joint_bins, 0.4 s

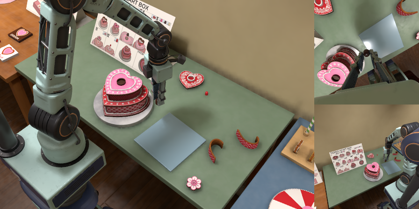R joints -9 15 -21 124 7 43 4, 404 -70 159, 0 0 -100, -36 -93 0, 25. Torso joints 418. Base. Camera -253 -627 1074, 51 44 -74, 65 -76 -1

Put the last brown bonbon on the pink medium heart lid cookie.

92 116 142 127 116 139 177 45 128 128 128 128
